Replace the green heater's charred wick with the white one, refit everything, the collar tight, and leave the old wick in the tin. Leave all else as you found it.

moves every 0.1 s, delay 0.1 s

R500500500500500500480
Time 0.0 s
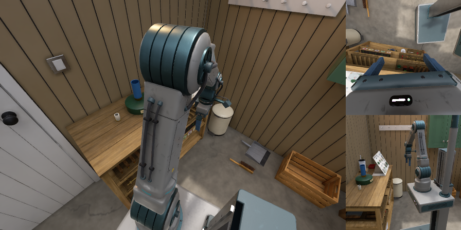C545 R540636371500600500452500412110e506529306 E439545

R493498504500501500500
R483495511500502500500
R471492519500504500500
R462489526500506500500
R456487529500508500500
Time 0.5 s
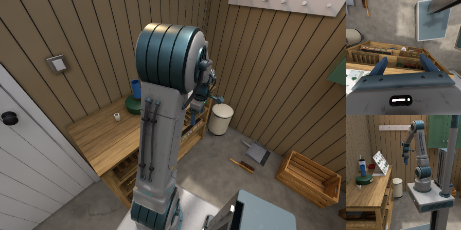C545 R530633377500600500447500415090e503529307 E439545

R454487530500509500500
R455487529500510500500
R455487530501510500500
R455487530501509500500
R454487530500509501500
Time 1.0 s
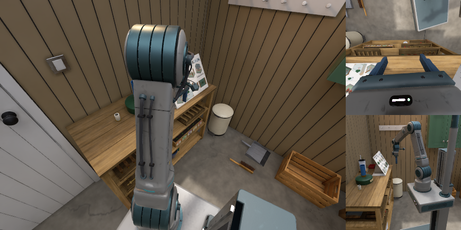C545 R507627393500600500434500425090e497531313 E439545

R455487530500509501500
R456487529500508500500
R462489525500506500500
R471492519501504500500
R483495512501503500500
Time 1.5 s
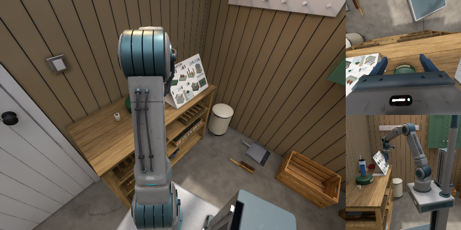C545 R487621406500600500425500434090e491535322 E439545

hold
hold
hold
R500500500
hold
hold
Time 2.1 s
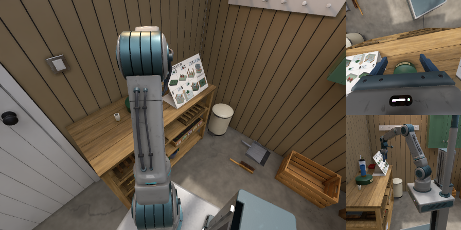C545 R485620407500600500424500435090e490536323 E439545

R496496504501503501500
R489490511503508503500
R480483520506516504500
R473478528509525506500
R470474533513531506500
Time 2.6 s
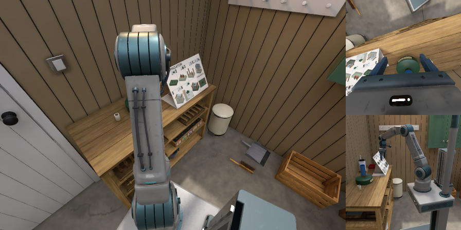C545 R479616413497600506415501448090e489536324 E439545

R469473535515535506500
R470472535517537504500
R471472535517538502500
R472471534517536500500
R473472532515532498500
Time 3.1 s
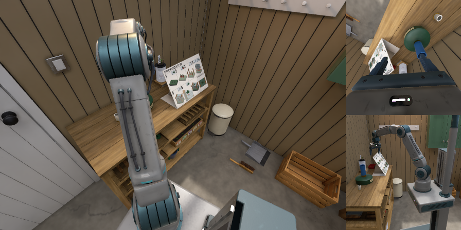C545 R464602431503594534400500508090e479537324 E439545

R478476527512525497500
R483483520508517498500
R491490511504510499500
R497495504
hold
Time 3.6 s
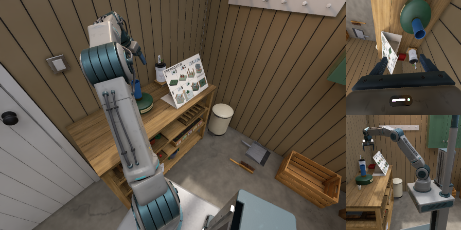C545 R455592441520588544409500541090e466545330 E439545

hold
hold
R499501498500499500500
R495503487499495500500e507490488
R489505473497489501500
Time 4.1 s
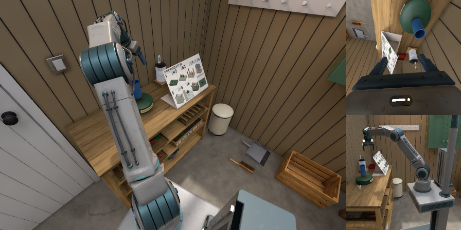C545 R455593439519588544408500539090e467543328 E439545

R483505457494481502500
R479507447492475502500
R477509443490470501500
R477509442489467500500
R477509442488465499500
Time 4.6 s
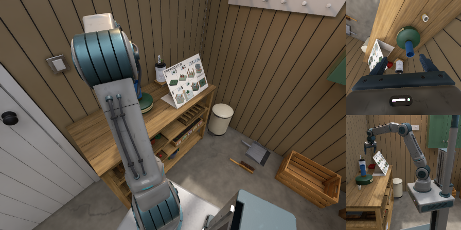C545 R444597414499594535400501495090e476532311 E439545

R478509441488464498500
R479509440488463496500
R480509440488463494500
R481509441489464493500
R481509442490466493500
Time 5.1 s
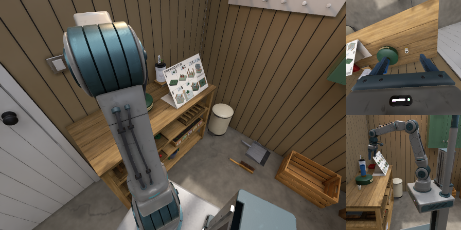C545 R435601386491599514420501441090e480528302 E439545

R481508442492469493500
R482508444494472493500
R486506455496479494500
R490505468497487496500
R495503483498494498500
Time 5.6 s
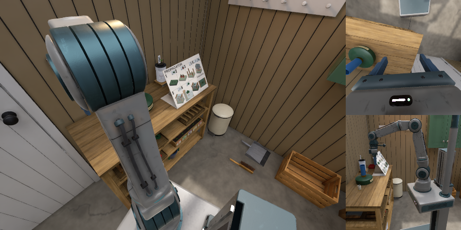C545 R426605359499600501457500410090e481526293 E439545

R498501494
hold
R500500501500500500500
E502500
E516501
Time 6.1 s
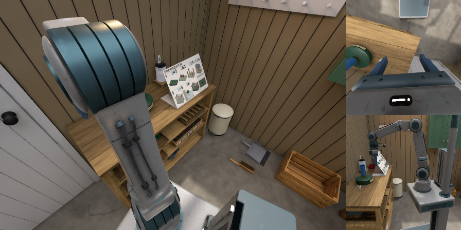C545 R425605357500600500459500409090e481526292 E439545

E542502
E576504
E609506
E635508
E650509
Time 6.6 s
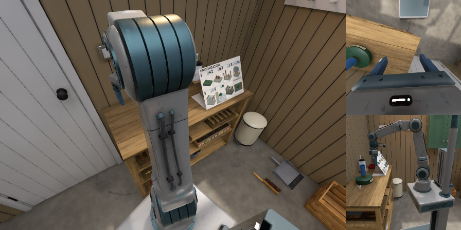C546 R480605378500600500428500431090e508525296 E461546

E653509
E642509
E620507
E588505
hold
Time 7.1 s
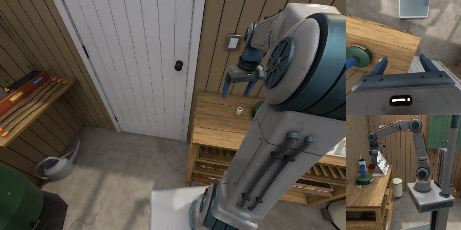C548 R576604361500600500401500489090e549524280 E498548

hold
hold
hold
hold
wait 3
B500500496
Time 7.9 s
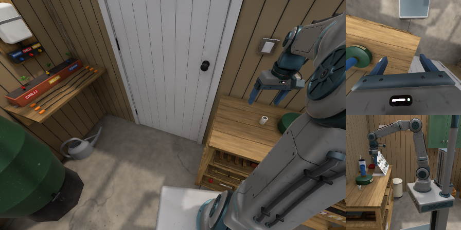C549 R593604351500600500400500502090e555524274 E506549

B500500491
B501500483
B501500477
B501500471
B501500466
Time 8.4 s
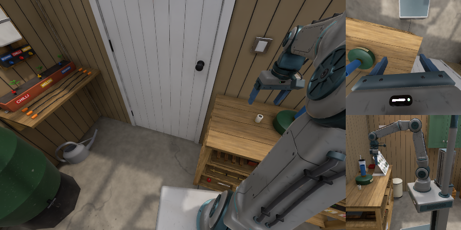C549 R593604351500600500400500502090e555524274 E506549

B501500460
R501500500 B502500455
B502500450
B502500445
B502500440
